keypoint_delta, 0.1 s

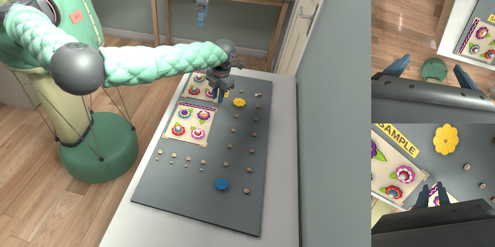R 132 678 795, 0 100 0, 63 1 -77, 22. L 82 531 1193, 0 100 0, -21 0 -98, 110. Camera 739, 0 72 69, 100 0 0

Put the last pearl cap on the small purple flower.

R552501521505499502500499499 L500500500
